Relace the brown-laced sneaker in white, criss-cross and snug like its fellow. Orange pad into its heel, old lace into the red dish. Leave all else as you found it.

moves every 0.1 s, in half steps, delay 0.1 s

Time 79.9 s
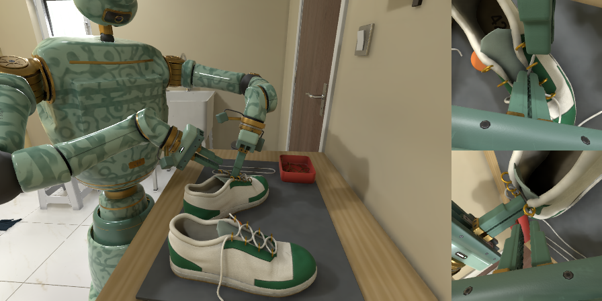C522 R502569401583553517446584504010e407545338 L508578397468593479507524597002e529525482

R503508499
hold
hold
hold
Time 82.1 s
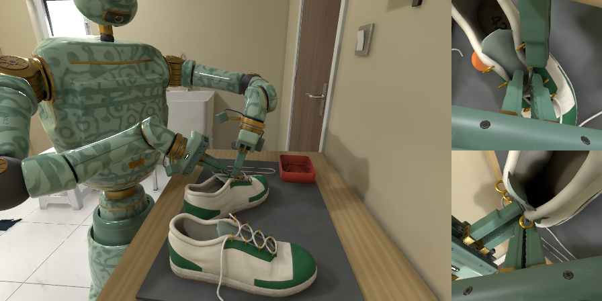C522 R505572401585551514448585504002e408549340 L508578397468593479507524597012e529525482

hold
R493496501
R484492501
R475488501500498500500 L497490501
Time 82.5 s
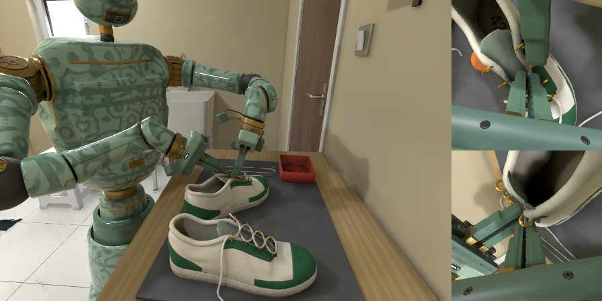C522 R503571401585551514448585504002e407548340 L508578397468593479507524597005e529525482

R469486500499494502500 L497474501502498501500
R464482500496492503500 L487462500507494504500
R460480500495490504500 L462460503513490509500
R458478499495488504500 L441464506519488512508
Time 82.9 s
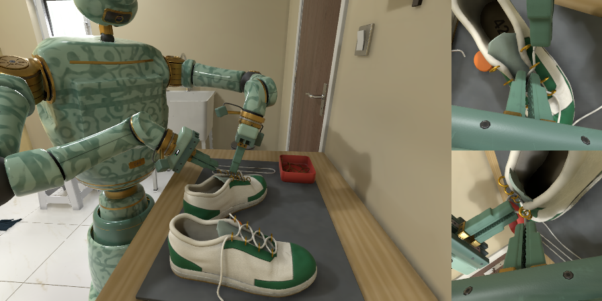C522 R496568400583553517447584500002e403545336 L505571398466593483502519598005e529522480

R458478499495486504500 L434470506522486514500
R467484499495490504500 L447480507519488512500
R482492500 L473490504
hold
